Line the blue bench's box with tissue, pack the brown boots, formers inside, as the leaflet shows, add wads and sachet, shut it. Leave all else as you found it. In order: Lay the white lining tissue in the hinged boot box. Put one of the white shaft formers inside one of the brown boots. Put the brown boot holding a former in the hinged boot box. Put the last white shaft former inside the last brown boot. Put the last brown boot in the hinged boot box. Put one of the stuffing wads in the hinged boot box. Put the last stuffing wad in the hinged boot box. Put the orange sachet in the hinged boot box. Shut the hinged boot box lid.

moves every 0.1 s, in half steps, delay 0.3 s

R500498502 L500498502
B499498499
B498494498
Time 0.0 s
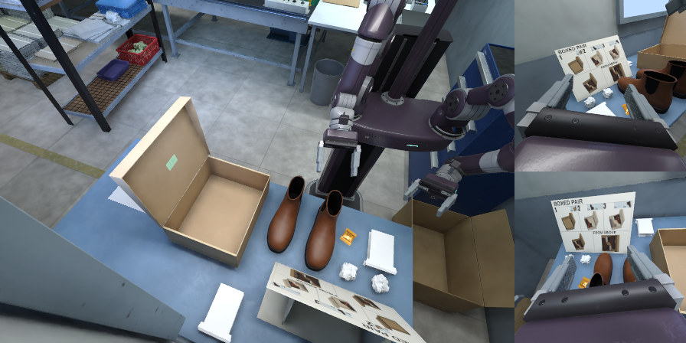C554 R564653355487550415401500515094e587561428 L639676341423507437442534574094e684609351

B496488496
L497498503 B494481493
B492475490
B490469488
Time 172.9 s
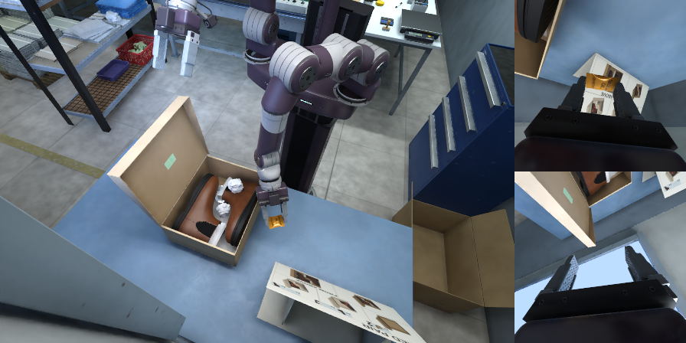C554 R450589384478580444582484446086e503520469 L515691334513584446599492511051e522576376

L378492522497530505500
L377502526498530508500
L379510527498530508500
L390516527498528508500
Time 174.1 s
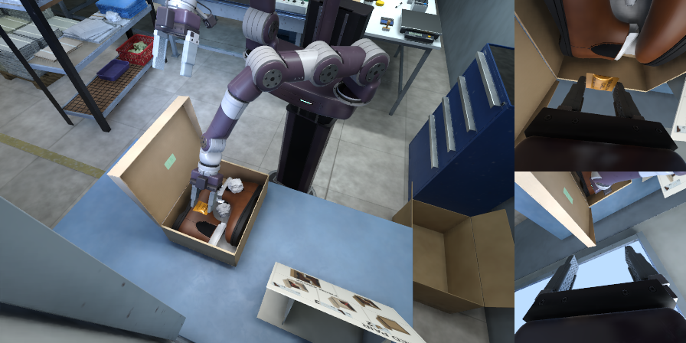C554 R450589385478580444582484446086e503520469 L458692346480581444594500465051e509590393

hold
hold
L506498499
hold
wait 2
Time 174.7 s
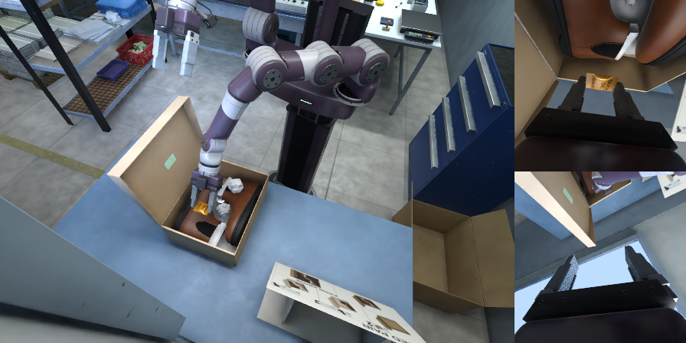C554 R450589384478580444582484446086e503520469 L458692346479581445594500465051e509590393

L500504500
L499516496
L496540491
L493560486
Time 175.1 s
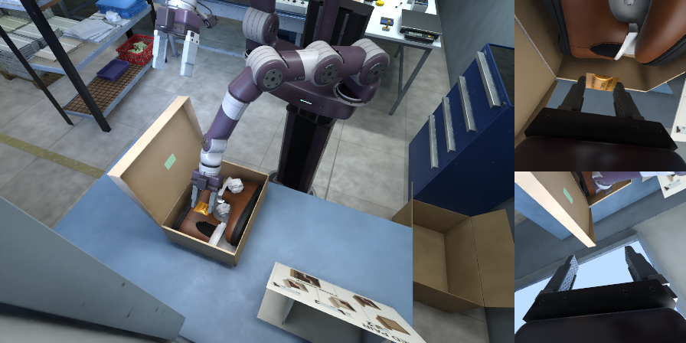C554 R450589384478580444582484446086e503520469 L459692346479581445594500465051e509591392

L493568486
L494564489
L499552494
L502540498
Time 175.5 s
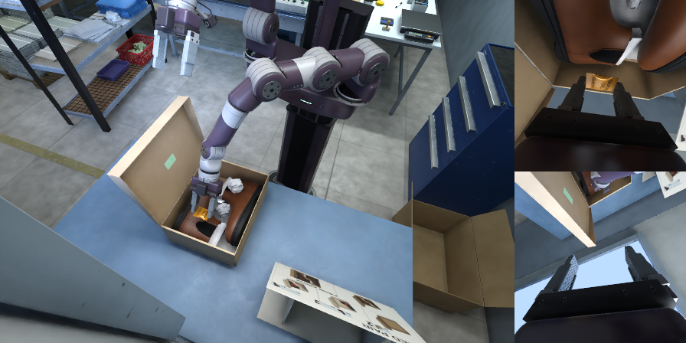C554 R450589384478580444582484446086e503520469 L457703343480581445594500465051e510605391

L502524500
L500512500500502500518
hold
hold
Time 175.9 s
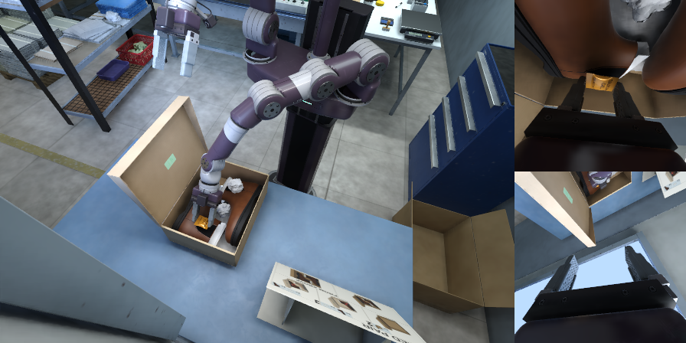C554 R450589384478580444582484446086e503520469 L456713342480581445594500465051e511616391

L504498501
hold
hold
R504498501500500500460 L503492503
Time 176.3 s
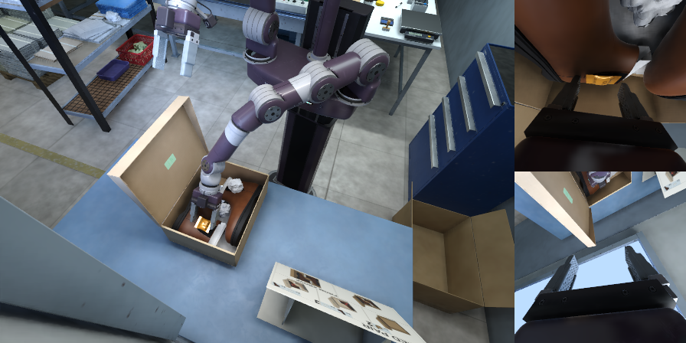C554 R450589384478580444582484446086e503520469 L456714342479581445593499464069e511617391

R504498501500500500460 L503484503
R504498501500500500460 L505468507
R504498501500500500460 L508454512500500500509
R503498503500500500460 L508440512
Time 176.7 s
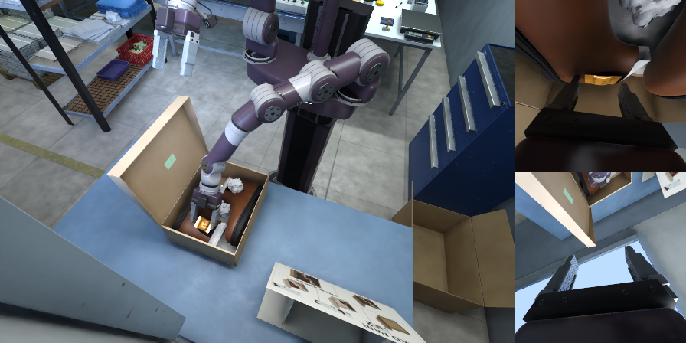C554 R450589384478580444582484446081e503520469 L456714342479581445593499464069e511616391

R501500504 L508430512500498500500
R490512508501504496500 L508420508502494502500
R476530515505508489500 L511410498503488507500
R455554527506512481500 L513410478504478511500
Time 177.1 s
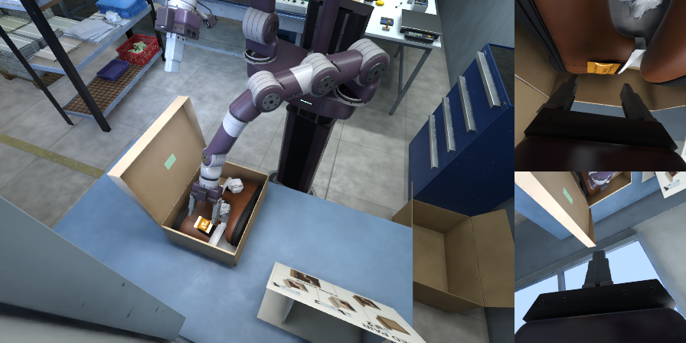C554 R450589385479580444582484446000e503520469 L457705344479581445593500464078e509604392

R439574536508518475500 L515414458505470513500
R429582542508520475500 L518418438504466517500
R430586546506520475500 L520418427502466519500
R432586548502520472500 L526416418502466521500
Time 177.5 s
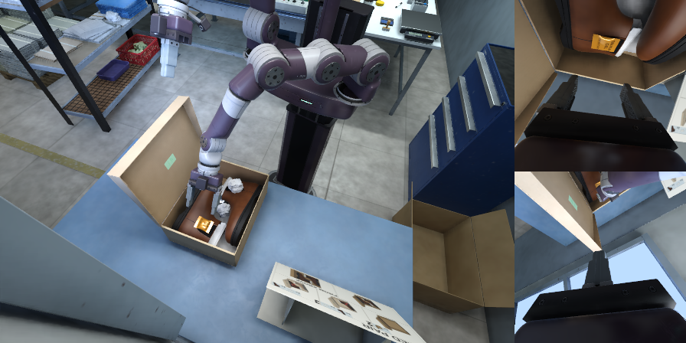C554 R444596388483583447578479441000e498521465 L459687343479580444596506473078e511587391

R436584549500520473500 L529416416501466523500
R440590548497520475500 L530416419499466522500
R449594546497518475500 L529416423499468522500
R464598541496516472500 L531418425499468524500
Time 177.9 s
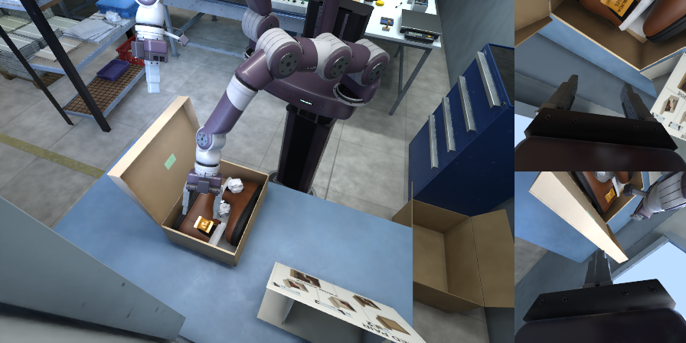C554 R427617399496588452560464429000e476529457 L463667325482579441597522501078e519572383

R482598533494516472500 L533418423498468526500
R506584520490514471500 L535418426499470524500
R525562510490510473500 L533426436497474522500
R524536503492506482500 L524448456497484516500
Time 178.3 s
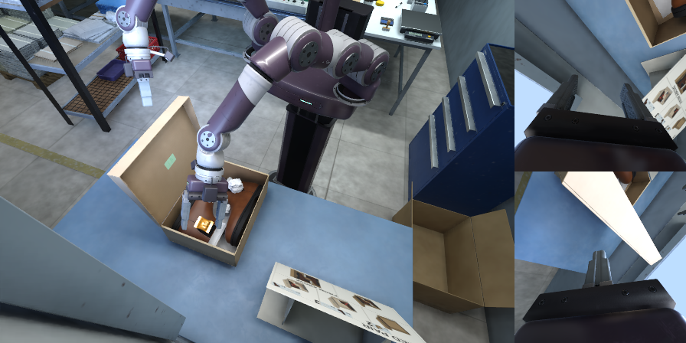C554 R416639408508586449541450424000e457543456 L469649308483576437589540524078e526564377

R518516500494502489500 L515472477498492510500
L508486492499496504500
hold
hold
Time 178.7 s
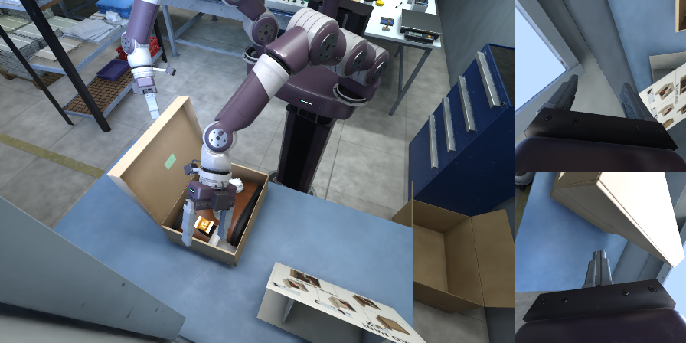C554 R419650410519580443528440425000e450550456 L474636296483573433578551536078e531561374

hold
R509496498
R517494496
R532490493 L504498501
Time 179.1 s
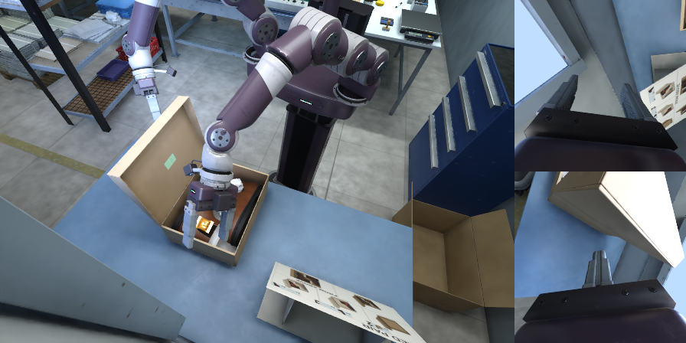C554 R420651410520579442526438426000e450551456 L475635295483572433576553537078e531560374

R546486488
R553484483
R558484480502500500500
R562484479
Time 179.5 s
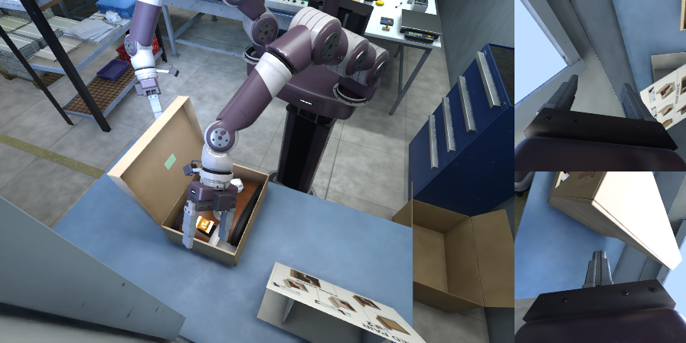C554 R424650408520579442526439426000e453548455 L475635295483572433576553537078e531560374

R569484476502500500500
R580488473504500501500
R588494470504500501500
R593502469504498501500
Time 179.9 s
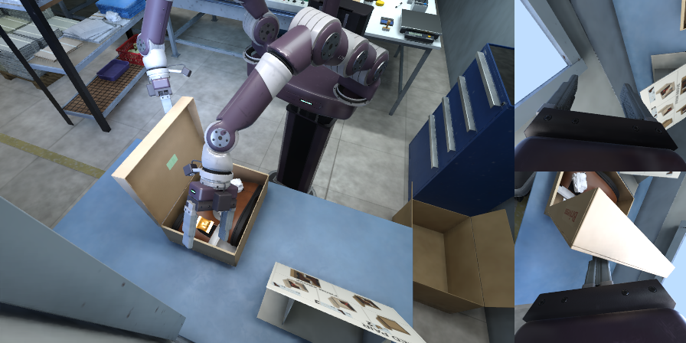C554 R437647403519580443526439425000e462542452 L475635295483572433576553537078e531561374

R593510467504498501500
R593520467504500501500
R593528469504500501500e535508461
R588536472504500499500e529516453
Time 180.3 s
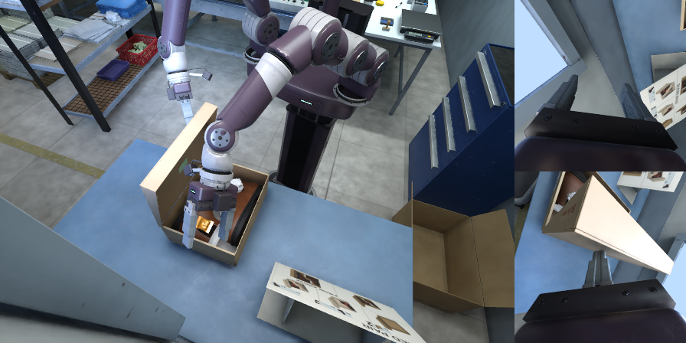C554 R455647396518582446527443423000e473538447 L475635295483572433576553537078e531561374

R584546473504498499500
R578556472504498501500
R573562475
R566566480502500500500
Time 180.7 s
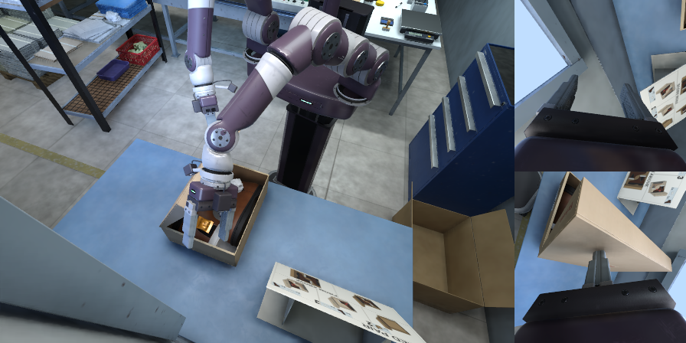C554 R474654389518584449527446421000e481541437 L475635295483572433576553537078e531561374

R559570482504500501500
R549568484
R538562488502500500500
R529558490502500502500
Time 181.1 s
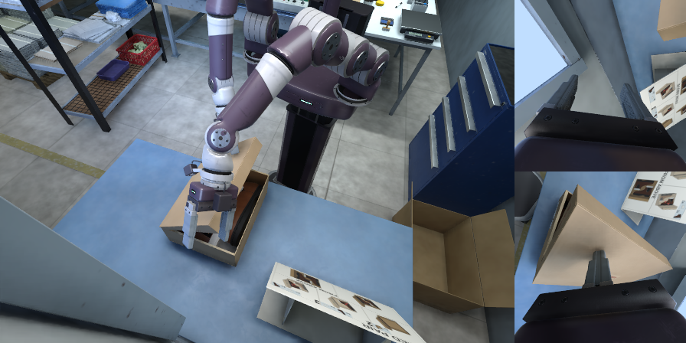C554 R488666384517585451528448419000e486550429 L475635295483572433576553537078e531561374

R522556493502500502500
R518554494502500500500
R515554495
R511550496502500500500
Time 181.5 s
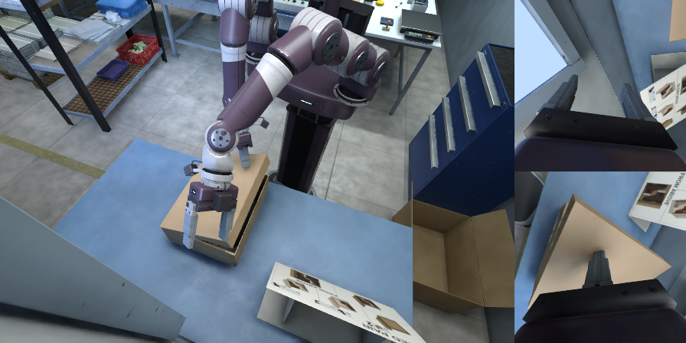C554 R497682380516587453529451418000e492565420 L475635295483572433576553537078e531560374

R511546498
R506530499
R502514500
R502504500
